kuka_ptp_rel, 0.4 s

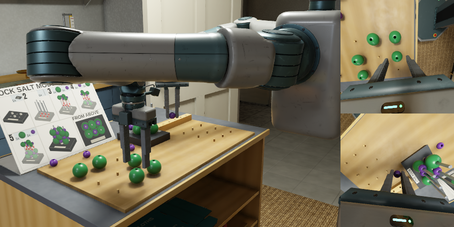R joints 94 28 -102 94 -87 79 -69, 634 -121 108, 0 0 -100, 71 71 0, 26. L joints 98 54 -111 129 -96 76 -12, 467 261 85, 0 0 -100, -100 -5 0, 64. Torso joints 751. Base. Camera -219 942 502, 61 -75 -27, -78 -63 -2

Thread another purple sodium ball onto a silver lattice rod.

R: PTP_REL {A1 3.08, A2 -8.64, A3 3.37, A4 -16.28, A5 4.65, A6 5.92, A7 -7.62}
R: GRIP(22.0)
